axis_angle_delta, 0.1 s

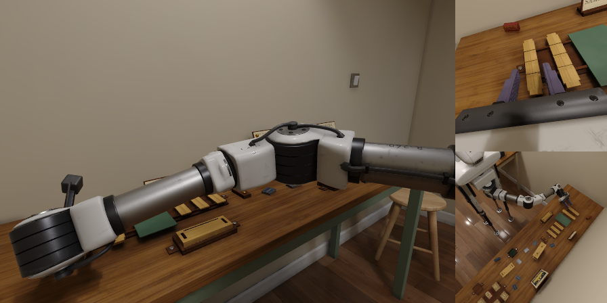R 839 473 874, 88 -4 -46, -5 -100 1, 42. Base. Camera 324 429 1142, 82 -52 -25, -55 -84 -4

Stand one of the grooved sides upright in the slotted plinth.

position: 0.0 0.0 -0.9; rotation: 0.75 0.67 0.00 0.5
base: 0.0 0.0 0.0
